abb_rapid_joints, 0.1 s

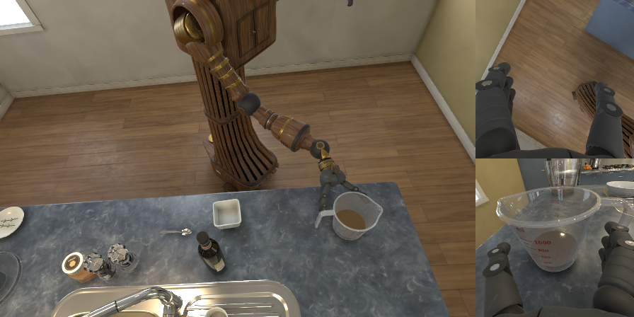R joints 31 -7 53 98 36 -9, 812 -280 72, 83 -51 -22, -52 -85 0, 126, tips 0 -81 141, 23 80 143, 0 80 143, -23 80 143. L joints 35 91 133 -81 94 -65, 419 372 436, 43 -5 -90, -30 -95 -9, 126, tips 0 76 145, 23 -74 147, 0 -74 147, -23 -74 147. Torso joints 890. Camera 932 -810 1022, -47 37 -80, 72 69 -10
T_ROB_R: MoveAbsJ [31.3,-7.3,53.5,98.4,36.3,-9.0], vmax, fine, tool0;
T_ROB_R: g_MoveTo 126.1;
T_ROB_R: Set_thumb [0.0,-81.1,141.1];
T_ROB_R: Set_index [23.0,80.4,142.7];
T_ROB_R: Set_middle [0.0,80.4,142.7];
T_ROB_R: Set_ring [-23.0,80.4,142.7];
T_ROB_L: MoveAbsJ [34.6,91.1,133.1,-80.8,93.6,-64.6], vmax, fine, tool0;
T_ROB_L: g_MoveTo 126.1;
T_ROB_L: Set_thumb [0.0,75.7,144.9];
T_ROB_L: Set_index [23.0,-74.1,146.5];
T_ROB_L: Set_middle [0.0,-74.1,146.5];
T_ROB_L: Set_ring [-23.0,-74.1,146.5];
Set_torso [890.3];

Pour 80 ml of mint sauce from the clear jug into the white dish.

T_ROB_R: MoveAbsJ [38.5,-6.8,40.7,92.2,38.9,1.1], vmax, fine, tool0;
T_ROB_R: Set_thumb [0.0,-70.1,146.1];
T_ROB_R: Set_index [23.0,74.4,145.6];
T_ROB_R: Set_middle [0.0,74.4,145.7];
T_ROB_R: Set_ring [-23.0,74.4,145.7];
T_ROB_L: MoveAbsJ [35.2,90.1,133.2,-81.0,94.8,-64.3], vmax, fine, tool0;
